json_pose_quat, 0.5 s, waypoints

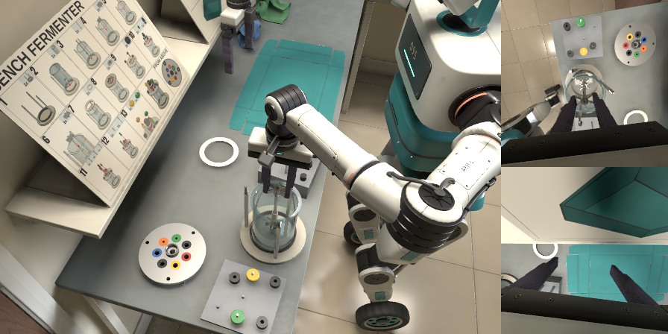R 550 -240 232, 0 0 -100, -39 -92 0, 128. L 447 230 209, 0 0 -100, 97 -26 1, 40. Base. Camera 501 791 973, 1 -63 -77, -100 -2 0
{"right": {"position": [0.550, -0.240, 0.232], "rotation": [0.002, -0.980, 0.199, 0.000], "gripper": 0.128}, "left": {"position": [0.447, 0.230, 0.209], "rotation": [0.003, 0.794, 0.608, 0.001], "gripper": 0.040}, "base": [0.000, 0.000, 0.000]}

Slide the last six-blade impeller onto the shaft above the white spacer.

{"right": {"rotation": [0.000, -0.981, 0.195, -0.002]}, "left": {"position": [0.447, 0.230, 0.195], "rotation": [0.001, 0.796, 0.605, -0.003], "gripper": 0.031}}
